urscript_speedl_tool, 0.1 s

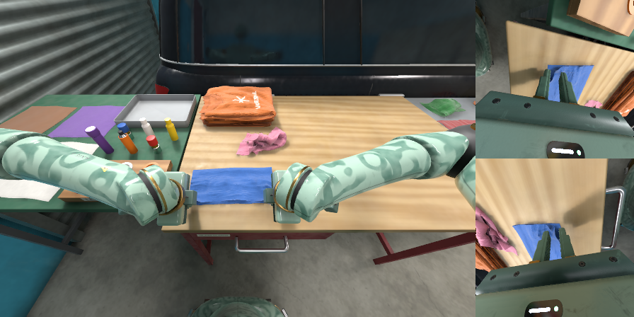R 106 415 211, 0 92 40, -1 40 -92, 18. L -141 414 207, 0 91 41, 0 -41 91, 18. Base. Head 0 49. Camera 1250, 0 75 66, 100 0 0

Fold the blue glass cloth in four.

speedl(in_tool([0.001, 0.007, -0.006, 0.00, 0.00, 0.00]), a=5) # right
rq_move(214) # right
speedl(in_tool([0.000, 0.003, -0.012, 0.00, 0.00, 0.00]), a=5) # left
rq_move(213) # left
set_base([0.000, 0.000, 0.00])
set_head([0.00, 0.00])
